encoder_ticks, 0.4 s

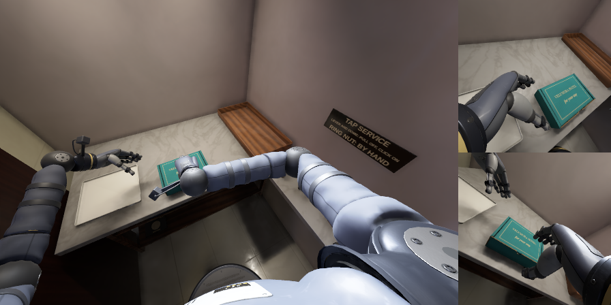R joints 61 17 -86 112 11 -86 80, 501 53 983, 26 5 -97, 95 19 26, 76, tips 15 1 124, 21 92 125, 4 93 125, -12 92 122, -27 93 108. L joints 38 36 -20 69 79 -70 17, 627 258 969, -19 -72 -67, -97 5 22, 96, tips 15 9 124, 21 -103 125, 4 -102 126, -12 -103 121, -28 -102 104. Torso joints 779. Base. Camera 127 -21 1489, 65 -18 -74, -27 -96 0
2741,2239,1065,3319,2170,1064,2964,76,15,1,124,21,92,125,4,93,125,-12,92,122,-27,93,108,2481,2456,1824,2831,2946,1251,2240,96,15,9,124,21,-103,125,4,-102,126,-12,-103,121,-28,-102,104,779,0,0,2048

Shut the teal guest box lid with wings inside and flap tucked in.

done
